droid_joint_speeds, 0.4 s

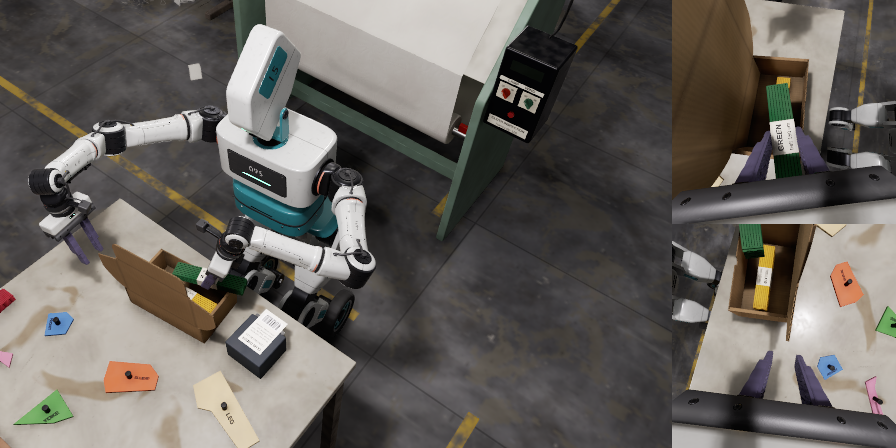R joints 106 30 -80 52 -79 108 -64, 580 -238 173, 0 20 -98, 100 2 0, 40. L joints 99 38 -74 102 -75 86 -6, 457 62 144, 11 -39 -92, -96 -28 1, 41. Torso joints 210. Base. Camera 1090 759 1513, -56 -29 -78, -51 86 5

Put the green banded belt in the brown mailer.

[0.01, -0.01, 0.00, 0.01, -0.01, 0.00, 0.03, 0.69, -0.11, -0.59, -0.06, -0.63, -0.04, -0.02, -0.60, 0.80, 0.000, 0.000, 0.000, 0.000]
